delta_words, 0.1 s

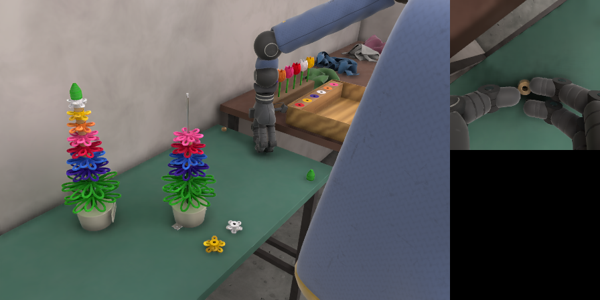R 145 666 1210, 1 100 0, 26 -1 -97, 7, tips 0 -17 159, 15 15 161, -15 9 159. Camera 674, 1 49 87, 100 -3 0

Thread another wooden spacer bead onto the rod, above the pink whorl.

R up 5 close 7t500503499i500496498m500500501
